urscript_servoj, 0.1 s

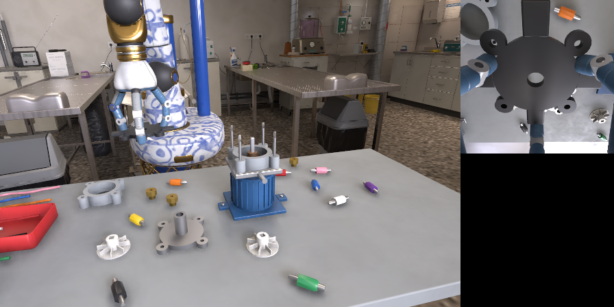R joints 34 7 27 118 -4 56 -64, 419 -56 980, 0 1 -100, 52 86 1, 96, tips 0 -53 147, 43 24 146, -58 33 147. Torso joints 494. Base. Camera 1085 -8 1160, -91 21 -36, 23 97 -3
servoj([0.5983, 0.1307, 0.4703, 2.0545, -0.0633, 0.9718, -1.1248])
rq_move(82)
set_thumb([0.000, -0.053, 0.147])
set_index([0.043, 0.024, 0.146])
set_middle([-0.058, 0.033, 0.147])
set_torso([0.494])
set_base([0.000, 0.000, 0.0000])

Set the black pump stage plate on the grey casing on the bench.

servoj([0.6917, 0.1277, 0.4005, 2.1181, -0.0650, 0.9108, -1.2818])
rq_move(108)
set_thumb([0.000, -0.032, 0.144])
set_index([0.015, 0.009, 0.139])
set_middle([-0.026, 0.015, 0.146])
set_base([0.000, 0.000, 0.0001])
